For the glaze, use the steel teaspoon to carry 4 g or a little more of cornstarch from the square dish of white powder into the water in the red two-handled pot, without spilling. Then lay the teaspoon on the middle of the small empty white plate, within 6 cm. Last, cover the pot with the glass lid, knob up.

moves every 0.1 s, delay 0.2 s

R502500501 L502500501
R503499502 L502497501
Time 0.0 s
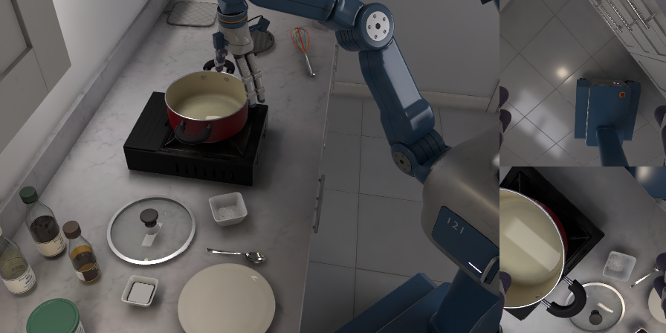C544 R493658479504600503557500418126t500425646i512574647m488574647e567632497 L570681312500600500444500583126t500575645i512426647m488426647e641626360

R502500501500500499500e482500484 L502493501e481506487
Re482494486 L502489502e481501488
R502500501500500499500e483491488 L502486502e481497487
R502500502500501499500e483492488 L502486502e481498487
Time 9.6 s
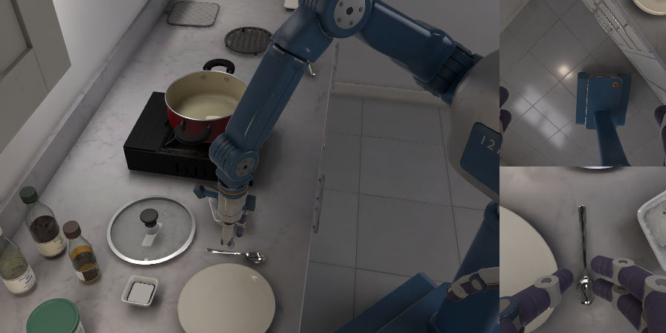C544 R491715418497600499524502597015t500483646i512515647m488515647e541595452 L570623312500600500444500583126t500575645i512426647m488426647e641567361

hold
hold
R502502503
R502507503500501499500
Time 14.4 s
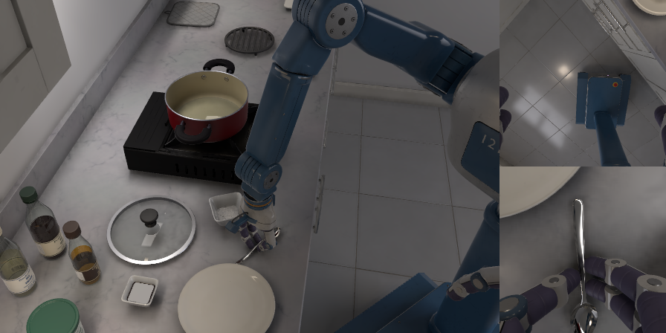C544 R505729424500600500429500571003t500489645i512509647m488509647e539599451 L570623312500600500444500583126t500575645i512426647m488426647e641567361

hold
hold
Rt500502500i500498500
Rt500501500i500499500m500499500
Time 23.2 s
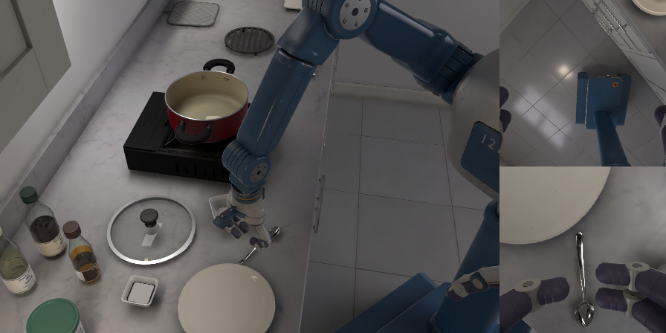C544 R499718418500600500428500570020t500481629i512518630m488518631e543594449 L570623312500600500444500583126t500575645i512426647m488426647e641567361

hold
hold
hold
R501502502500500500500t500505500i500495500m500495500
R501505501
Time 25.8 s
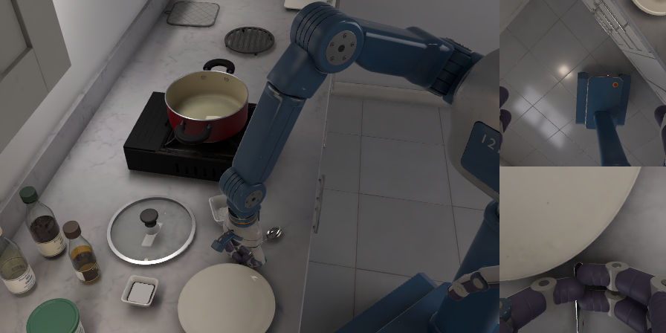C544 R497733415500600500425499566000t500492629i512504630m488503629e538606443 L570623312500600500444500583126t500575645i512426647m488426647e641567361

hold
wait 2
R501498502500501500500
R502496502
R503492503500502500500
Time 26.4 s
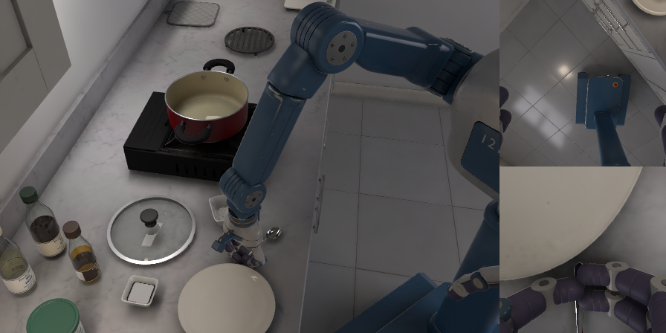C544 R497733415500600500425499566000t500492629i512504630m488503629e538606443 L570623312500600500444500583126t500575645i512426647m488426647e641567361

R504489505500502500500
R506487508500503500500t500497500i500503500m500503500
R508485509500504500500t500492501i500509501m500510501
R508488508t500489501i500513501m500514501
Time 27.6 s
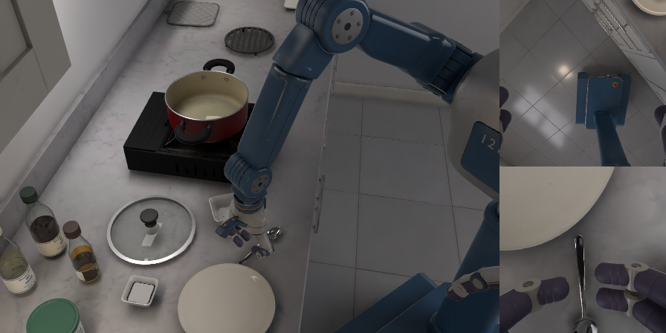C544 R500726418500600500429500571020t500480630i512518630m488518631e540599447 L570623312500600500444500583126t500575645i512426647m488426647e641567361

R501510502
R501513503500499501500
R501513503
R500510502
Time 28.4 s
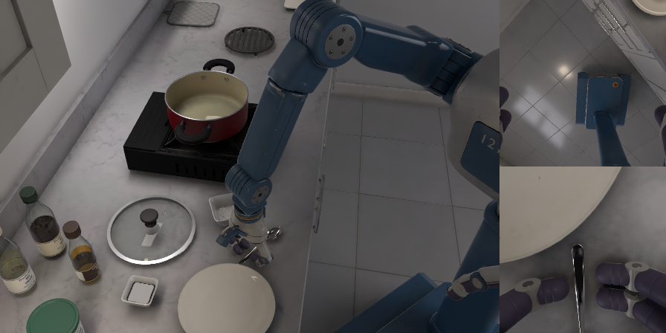C544 R500734418500600500428500570020t500480630i512518631m488518631e538604445 L570623312500600500444500583126t500575645i512426647m488426647e641567361

hold
hold
hold
R501500502
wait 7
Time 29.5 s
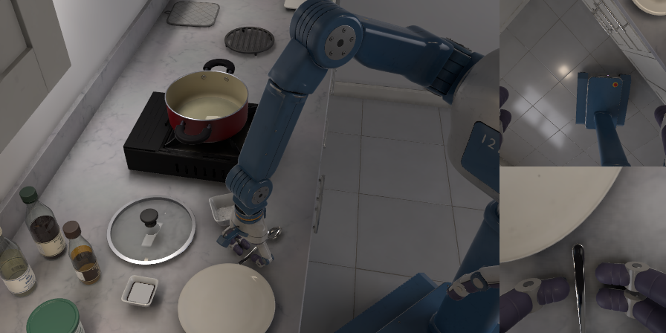C544 R500734418500600500428500570020t500481629i512518630m488518630e538604445 L570623312500600500444500583126t500575645i512426647m488426647e641567361

Rt500501500
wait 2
R501500503t500505500i500495500m500495500
hold
Ri500495500m500495500
Rt500503500i500495500m500495500
Ri500495500m500495500
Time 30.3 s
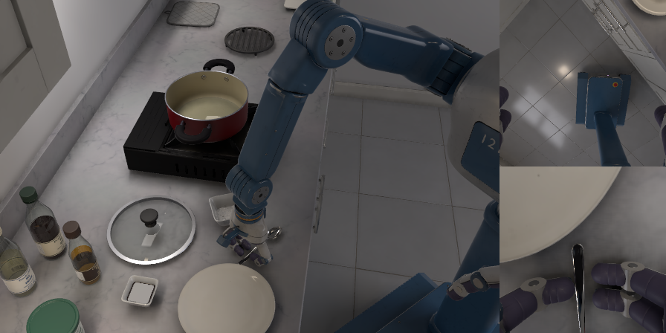C544 R500734418499600500428500570011t500486629i512514630m488514630e538604445 L570623312500600500444500583126t500575645i512426647m488426647e641567361

Rt500503500i500495500m500495500
Rt500503500i500495500m500495500
Rt500499500i500495500m500495500
Rt500501499i500499499m500499499
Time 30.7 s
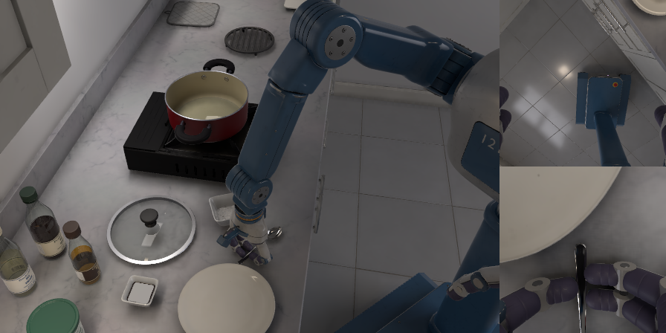C544 R500734418499600500428500570004t500488629i512509631m488509631e538604445 L570623312500600500444500583126t500575645i512426647m488426647e641567361

R501501502t500502498i500499498
Rt500505498i500498499m500499499
hold
hold
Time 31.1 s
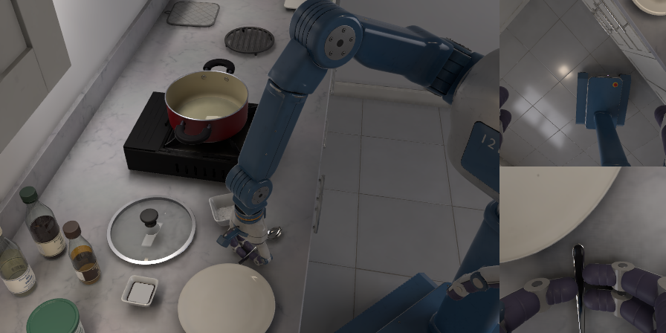C544 R500734418500600500428500570003t500488629i512508630m488508630e538605445 L570623312500600500444500583126t500575645i512426647m488426647e641567361

Rt500503499i500497499m500497499
hold
R501500503
R501499503
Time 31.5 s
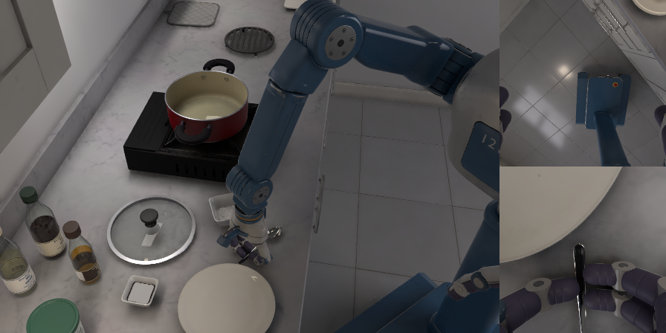C544 R500734418499600500428500570003t500488629i512508630m488508630e538604445 L570623312500600500444500583126t500575645i512426647m488426647e641567361

R501497503
R501495503
R501492502
R501488502
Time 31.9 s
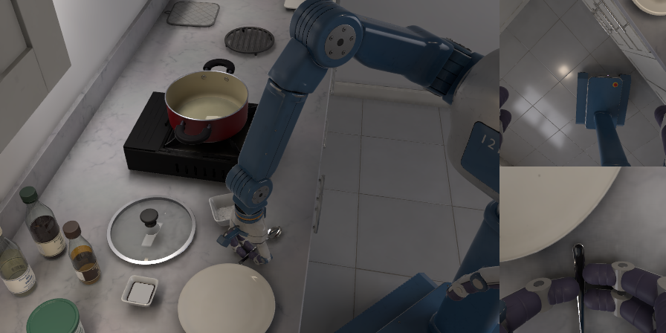C544 R500733418500600500428500570002t500489629i512508631m488508630e538604445 L570623312500600500444500583126t500575645i512426647m488426647e641567361

R501484503499499500500
R501481504498496500500
R501478505496492500500
R501474507493488499500
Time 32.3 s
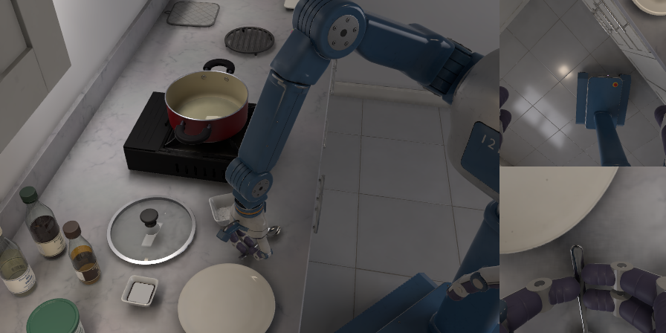C544 R500727418500600498427501568001t500489629i512507630m488507630e539599448 L570623312500600500444500583126t500575645i512426647m488426647e641567361

R502471509491483499500
R502470512489479498500
R503472514489478497500
R503473514488477497500
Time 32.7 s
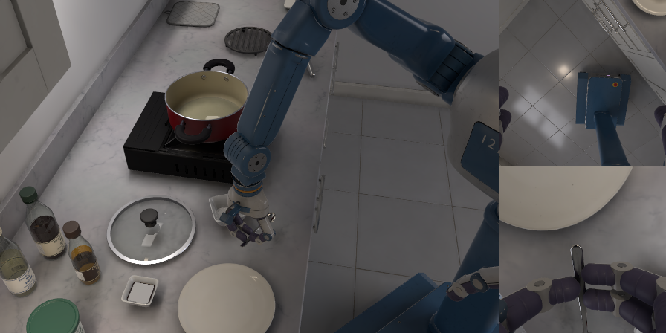C544 R500716420503599486413510548001t500489629i512507630m488507630e540593462 L570623312500600500444500583126t500575645i512426647m488426647e641567361

R504476514489477497500
R504478514489476497500
R505483513489476498500
R505486512488476498500
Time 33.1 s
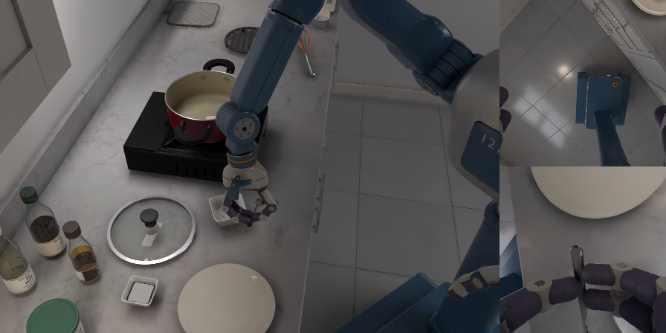C544 R501707424515595472403519514001t500489629i512507630m488507630e540592480 L570623312500600500444500583126t500575645i512426647m488426647e641567361

R505489512488477498500
R504490512488477498500
R504492513488477497500
R504493513488476497500
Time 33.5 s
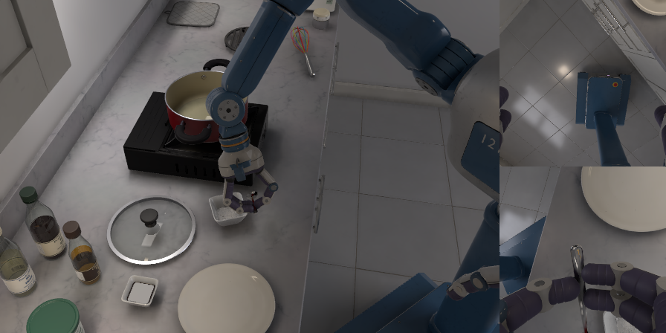C544 R503702427527589463404521481001t500489629i512507630m488507630e540595488 L570623312500600500444500583126t500575645i512426647m488426647e641567361

R504494513488476498500
R505495512489477498500
R504496512489477498500
R503496512488476497500
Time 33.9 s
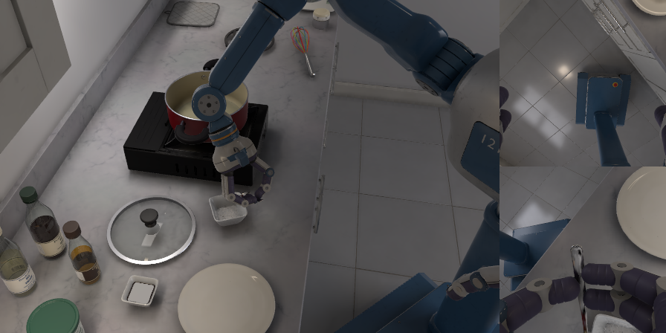C544 R504699431545580460420516443001t500489629i512507630m488507630e536601489 L570623312500600500444500583126t500575645i512426647m488426647e641567361

R501497512489477496500
R500498511491481496500
R501498509493485497500
R502498507495490498500
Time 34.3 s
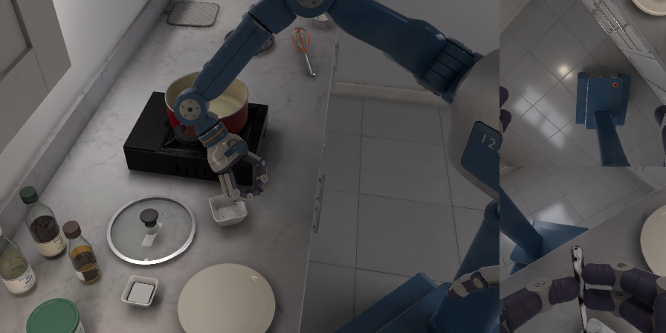C544 R504698434561571465443509419001t500489629i512507630m488507630e532606482 L570623312500600500444500583126t500575645i512426647m488426647e641567361

R502498506498495499500
hold
hold
hold
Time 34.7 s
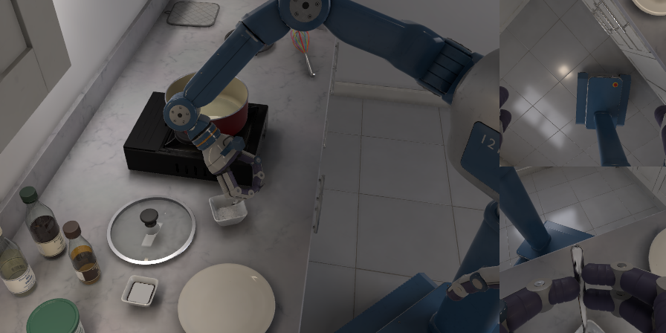C544 R504698436566568468452505413001t500489629i512507630m488507630e531608479 L570623312500600500444500583126t500575645i512426647m488426647e641567361

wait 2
R502498502500500500500
hold
R502499502
hold
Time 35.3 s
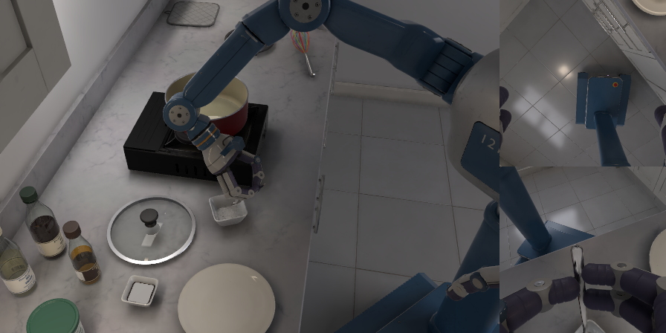C544 R504698436566568468452505412001t500489629i512507630m488507630e531609479 L570623312500600500444500583126t500575645i512426647m488426647e641567361

hold
hold
R502501503500502501500
R502506503500502502500
R502514504500502502500
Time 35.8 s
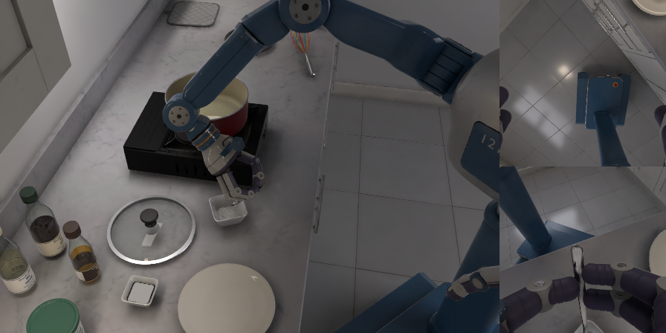C544 R504699435565568468452505413001t500489629i512507630m488507630e531609479 L570623312500600500444500583126t500575645i512426647m488426647e641567361

R502521504
R501521503
R501519502
R499513502
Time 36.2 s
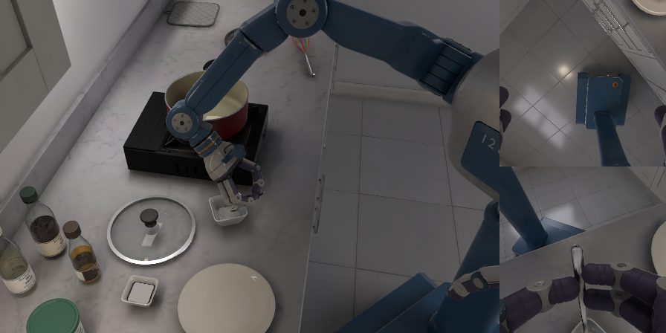C544 R504707436564569466450504413001t500489629i512507630m488507630e529613478 L570623312500600500444500583126t500575645i512426647m488426647e641567361

R498508501
R495503500501501502500
R495502500502501504500
R497503499505501508500
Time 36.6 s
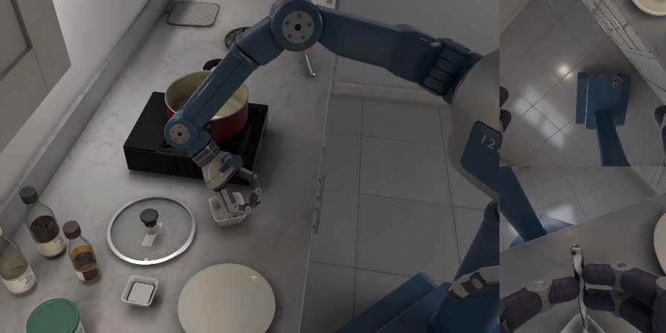C544 R502711435564569467450504413001t500489629i512507630m488507630e528616475 L570623312500600500444500583126t500575645i512426647m488426647e641567361

R503506499507500512500
R506508499509500515500
R508509501509501516500
R508510504509501515500
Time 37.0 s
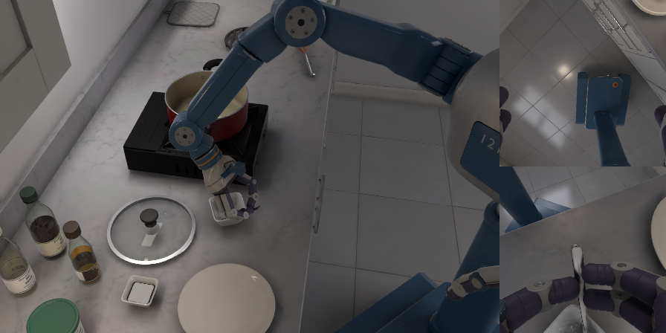C544 R501715433552581473450504414001t500489629i512507630m488507630e530611474 L569623312500600500444500583126t500575645i512426647m488426647e641567361

R506509507508500514500
R504507509507500511500
R503505511506500510500
R503502509505500508500
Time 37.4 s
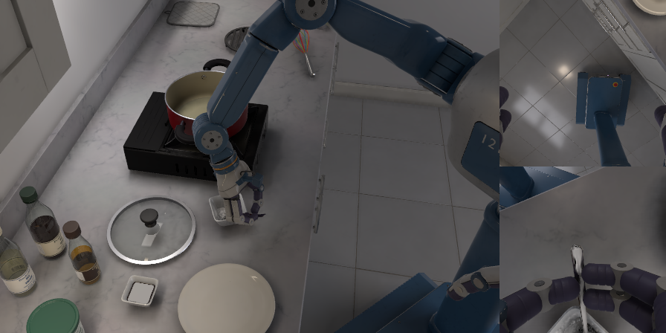C544 R503719434537591481449503414001t500489629i512507630m488507630e532605476 L570623312500600500444500583126t500575645i512426647m488426647e641567361

R504498507504500505500
R506493504501501500500
R508489503497501494500
R507488503495501490500
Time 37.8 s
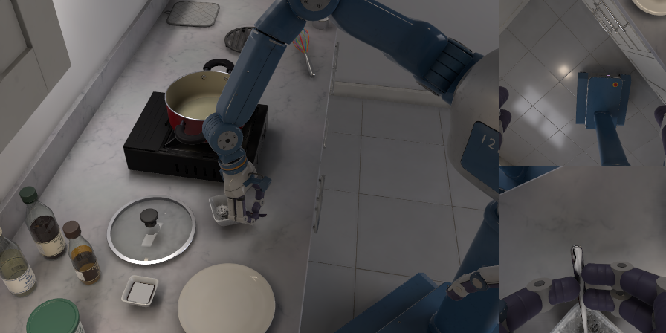C544 R503719436529595486449503414001t500489629i512507630m488507630e534601478 L570623312500600500444500583126t500575645i512426647m488426647e641567361

R505488504493500488500
R504488505493500486500
R502489506492500485500
R499489506491501484500
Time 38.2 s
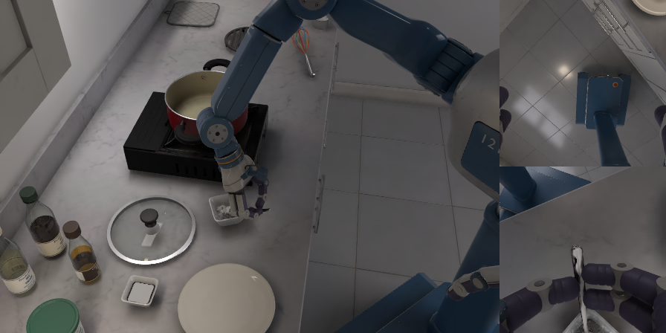C544 R505715436544587478449503414001t500489629i512507630m488507630e533604480 L570623312500600500444500583126t500575645i512426647m488426647e641567361

R497490507491501484500
R496493509493500487500
R497497511496500492500
R500501510500501500500
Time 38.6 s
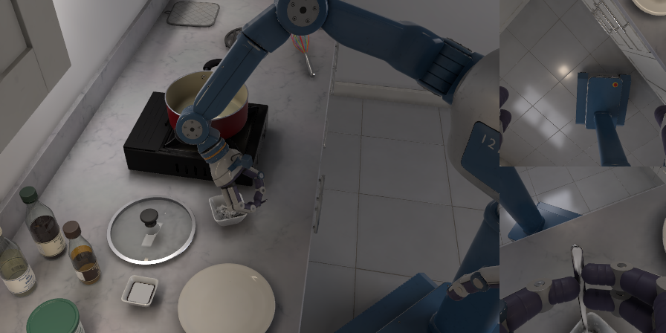C544 R504711437561573468450504413001t500489629i512507630m488507630e529613479 L570623312500600500444500583126t500575645i512426647m488426647e641567361

R503504508504501506500
R506507504507500511500
R507509501509500514500
R507509499510500516500
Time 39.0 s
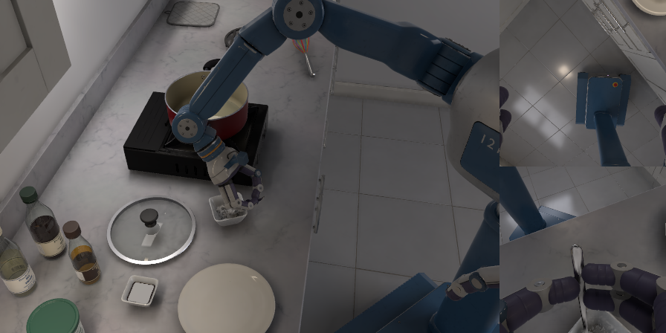C544 R504713439557577470450503414001t500489629i512507630m488507630e530612481 L570623312500600500444500583126t500575645i512426647m488426647e641567361

R505509499509501516500
R501508498508501513500
R498507498507500511500
R496505499506500510500
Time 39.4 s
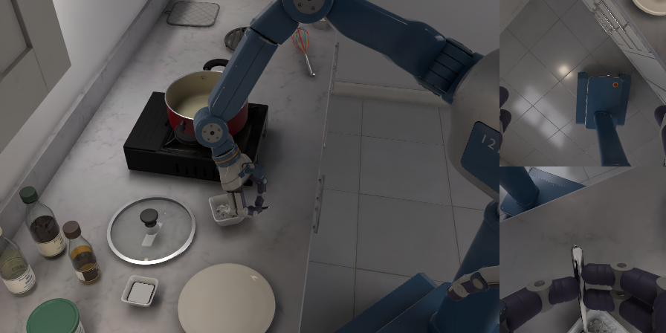C544 R505718438539590480449503414001t500489629i512507630m488507630e533605481 L570623312500600500444500583126t500575645i512426647m488426647e641567361

R496503501507500511500
R498502504508501513500
R500501505509500516500
R501501506510500517500
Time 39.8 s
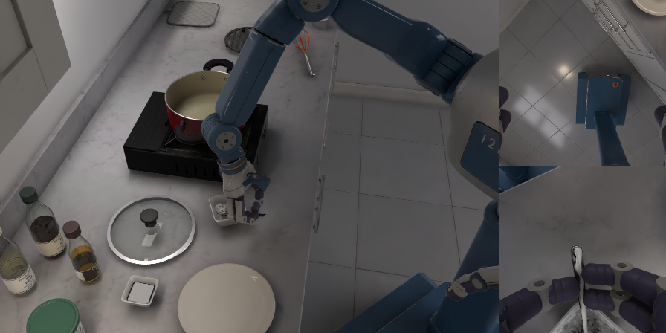C544 R502720436526596488449503414001t500489629i512507630m488507630e534602477 L569623312500600500444500583126t500575645i512426647m488426647e641567361

R500501506510500517500
R501502506510501516500
R502502505510501516500
R504503504510500516500
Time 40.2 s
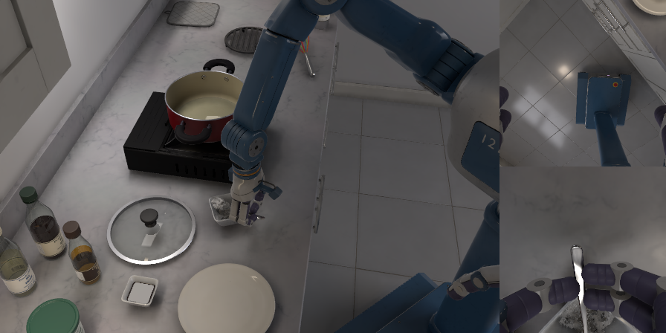C544 R501722437500600502448502415001t500489629i512507630m488507630e538596471 L570623312500600500444500583126t500575645i512426647m488426647e641567361

R505504503510500516500
R506504503508500513500
R505503503505501510500
R504502503502501506500
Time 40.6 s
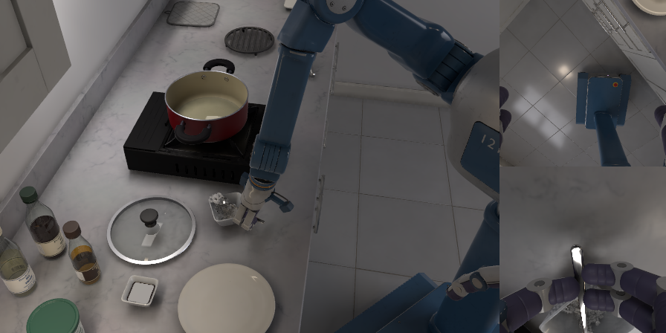C544 R501724437480597515448502415001t500489629i512507630m488507630e541593457 L570623312500600500444500583126t500575645i512426647m488426647e641567361

hold
hold
hold
hold
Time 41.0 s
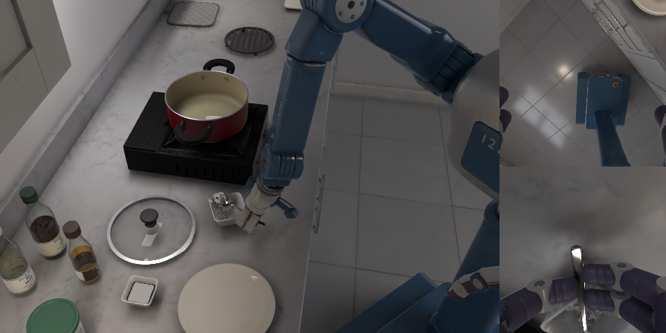C544 R501724437475595517447501415001t500489629i512507630m488507630e542593453 L570623312500600500444500583126t500575645i512426647m488426647e641567361

hold
hold
R500494505
R497488506500501500500
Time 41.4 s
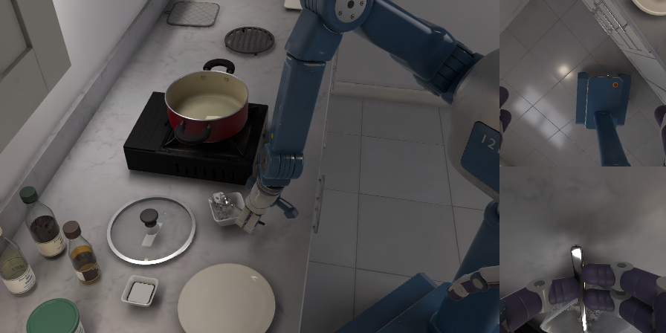C544 R501724437475595517447501415001t500489629i512507630m488507630e542593454 L570623312500600500444500583126t500575645i512426647m488426647e641567361

R493479507500503499500
R489470508500504499500
R485461509499505499500
R481455509499505499500
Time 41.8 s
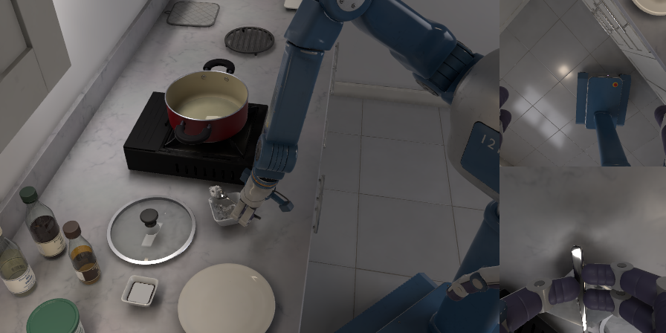C544 R497716438477596517445501417001t500489629i512507630m488507630e544589460 L570623312500600500444500583126t500575645i512426647m488426647e641567361

R479452509499506499500
R479452509499506499500
R480454510499506499500
R481457512500506499500
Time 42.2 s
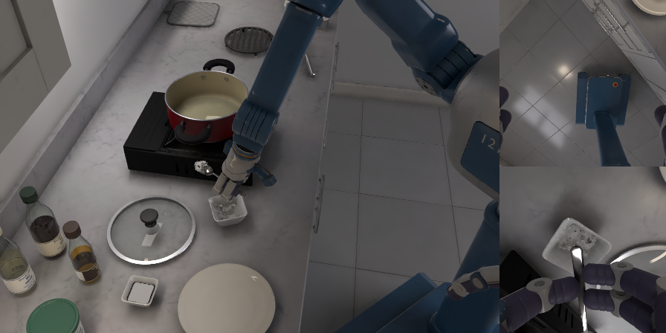C544 R488697440480597516439500421001t500489629i512507630m488507630e549583472 L570623312500600500444500583126t500575645i512426647m488426647e641567361

R483463518500507499500
R486472526499509498500
R490483536499511498500
R492492543499512499500
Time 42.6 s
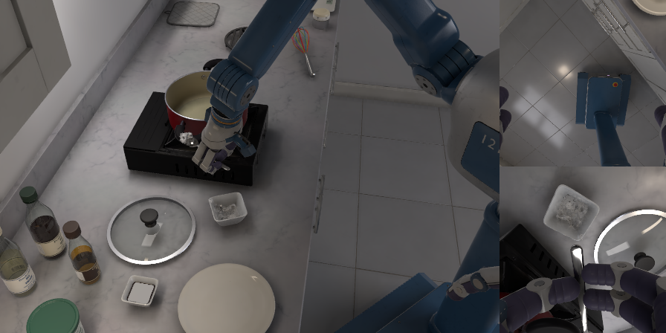C544 R482683445483597516433500426001t500489629i512507630m488507630e551581478 L570623312500600500444500583126t500575645i512426647m488426647e641567361

R494497549499513499500
R496499551500513498500
R498500552500512497500
R499500551499511497500
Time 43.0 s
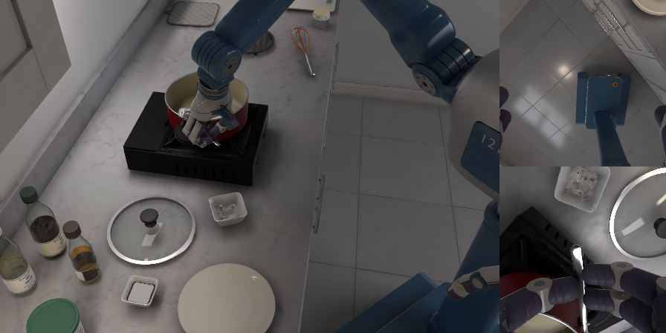C544 R477680463489598515420500440001t500489629i512507630m488507630e549589499 L570623312500600500444500583126t500575645i512426647m488426647e641567361

R502498545498505495500
R507496539498498491500
R513494532497489488500
R518492526496482484500
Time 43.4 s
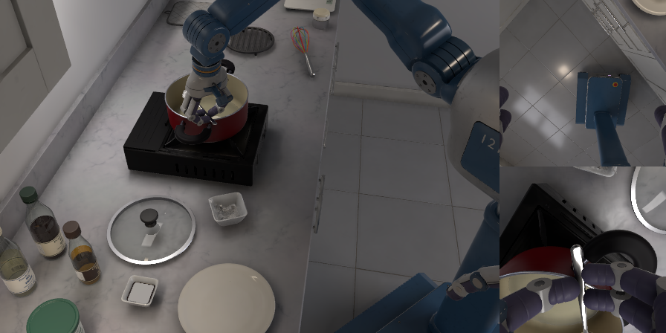C544 R476680480498599512417505445001t500489629i512507630m488507630e550599515 L570623312500600500444500583126t500575645i512426647m488426647e641567361

R520491522496477482500
R519490519496475481500
R517491518498475480500
R516491518500474479500
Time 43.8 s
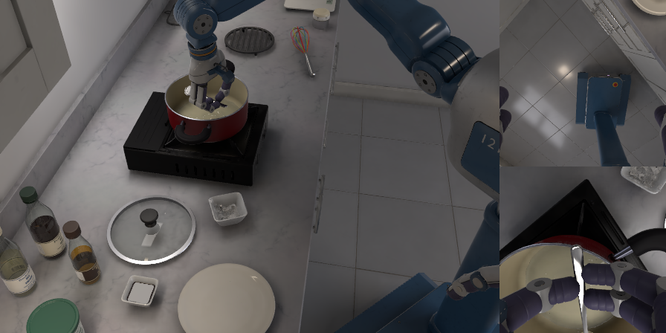C544 R482677488518598508440517422001t500489629i512507630m488507630e549602517 L570623312500600500444500583126t500575645i512426647m488426647e641567361

R513492517502474479500
R511492517503474479500
R509493516505475480500
R508493516507474481500
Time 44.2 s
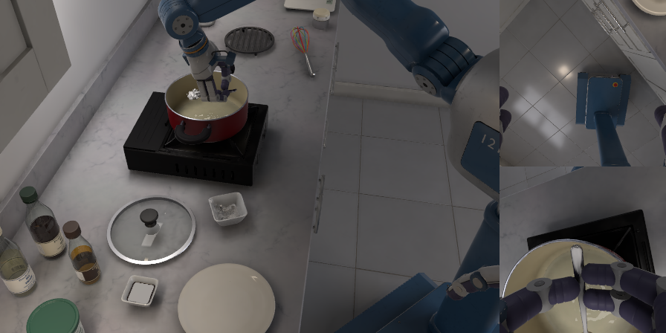C544 R486674494541589520480531407001t500489629i512507630m488507630e543601505 L570623312500600500444500583126t500575645i512426647m488426647e641567361

R507493514509474481500
R506494512511474482500
R505495510513474484500
R504495509514474485500
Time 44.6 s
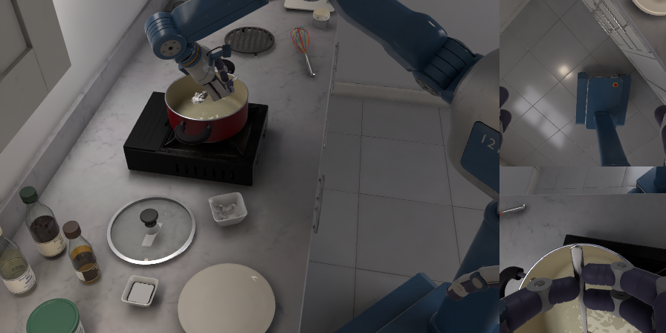C544 R487672499550575544519540410001t500489629i512507630m488507630e538602496 L570623312500600500444500583126t500575645i512426647m488426647e641567361

R503496508515475486500
R503498506516475487500
R503499504517475490500
R504499503518474492500
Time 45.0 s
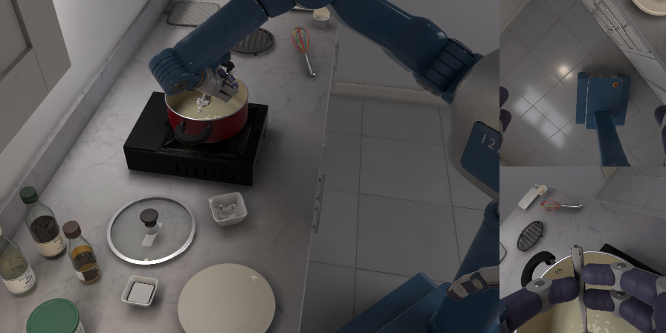C544 R487670502541553575559547434001t500489629i512507630m488507630e535602486 L570623312500600500444500583126t500575645i512426647m488426647e641567361

R505500502519474493500
R506501501519475495500
R506501501517478496500
R506501501515481497500
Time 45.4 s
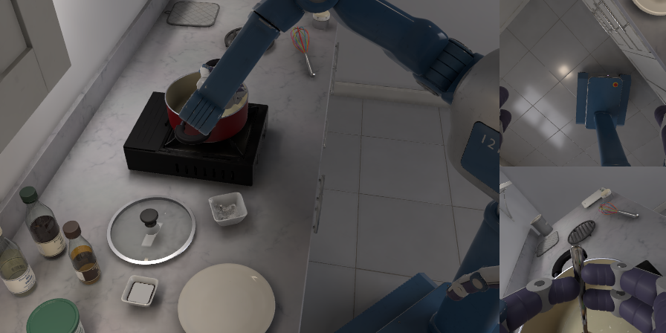C544 R487671502509523597584551480001t500489629i512507630m488507630e535600479 L570623312500600500444500583126t500575645i512426647m488426647e641567361

R505501502511486498500
R504500503507491499500
hold
hold
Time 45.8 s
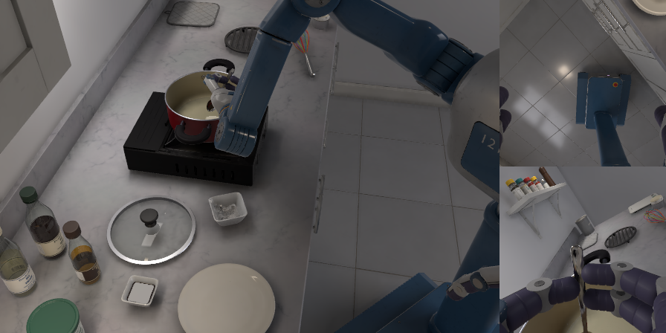C544 R487671501487507599586550508001t500489629i512507630m488507630e535601478 L570623312500600500444500583126t500575645i512426647m488426647e641567361

R502498503501501500500
hold
R503498503500500500500
R503498503
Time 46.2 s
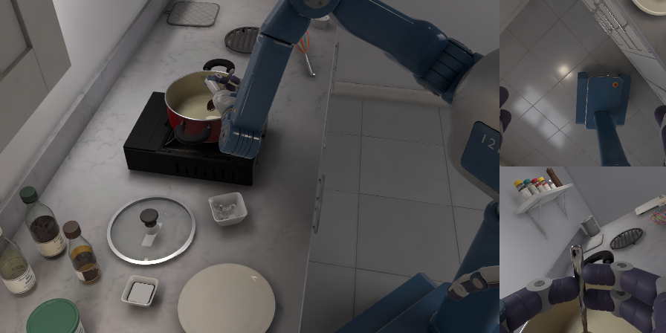C544 R487671501486505599587549509001t500489629i512507630m488507630e534601477 L570623312500600500444500583126t500575645i512426647m488426647e641567361

hold
Rt500502499m500497498
hold
R503497504
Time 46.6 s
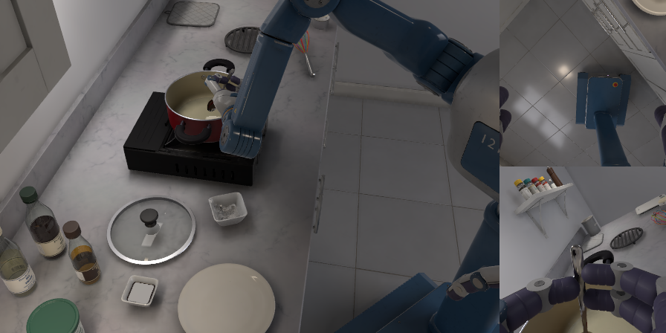C544 R487671501486506599586549510001t500489629i512507630m488507630e534601478 L570623312500600500444500583126t500575645i512426647m488426647e641567361

hold
R503497505
hold
hold
